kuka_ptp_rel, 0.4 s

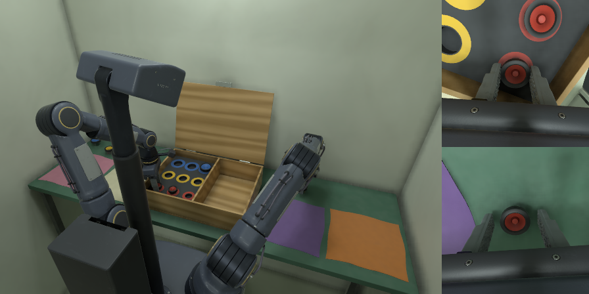R joints 12 49 1 57 -22 71 -85, 605 -354 30, 0 0 -100, 99 -17 0, 58. L joints 0 7 5 122 -20 53 -53, 352 209 80, 2 -9 -100, -94 -34 1, 37. Torso joints 392. Base. Camera -417 -340 846, 79 28 -54, 34 -94 0

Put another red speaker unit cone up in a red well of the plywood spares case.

R: PTP_REL {A1 -0.06, A2 0.04, A3 0.00, A4 -0.06, A5 0.00, A6 0.10, A7 0.05}
R: GRIP(51.7)
L: PTP_REL {A1 -0.01, A2 0.07, A3 -0.01, A4 0.14, A5 -0.05, A6 -0.12, A7 0.09}
L: GRIP(47.7)
